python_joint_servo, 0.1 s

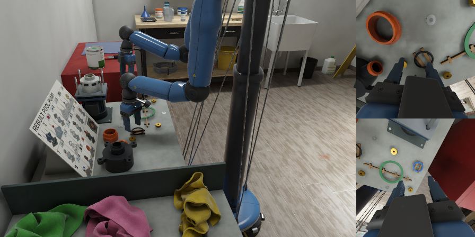R joints -5 8 106 1 -110 -46, 489 -175 194, 8 2 -100, 78 -63 5, 63. L joints -19 -4 96 0 -92 -9, 389 106 56, -1 -1 -100, -47 -88 1, 59. Torso joints 768. Base. Camera 49 1148 724, 10 -86 -50, -99 -12 1
right.servo_j([-0.095, 0.147, 1.850, 0.009, -1.920, -0.798])
right.gripper.move(0.063)
left.servo_j([-0.336, -0.074, 1.673, 0.007, -1.603, -0.151])
left.gripper.move(0.059)
torso.move(0.768)
base.move(0.000, 0.000, 0.000)

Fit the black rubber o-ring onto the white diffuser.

left.servo_j([-0.333, -0.078, 1.650, 0.006, -1.576, -0.154])
